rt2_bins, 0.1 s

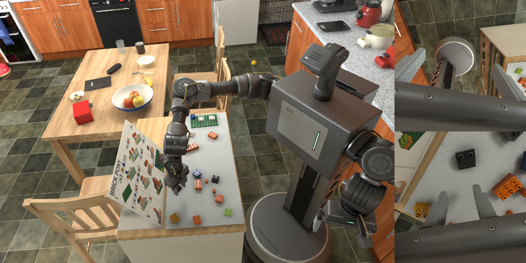R 593 -209 73, 0 0 -100, -94 -34 0, 41. L 351 340 301, 0 0 -100, 64 -77 0, 110. Base. Camera 831 449 1078, -34 -63 -69, -84 54 -8

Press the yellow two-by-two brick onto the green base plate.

0 140 140 128 128 127 116 159 128 128 128 128 128 128 0 128 128 128
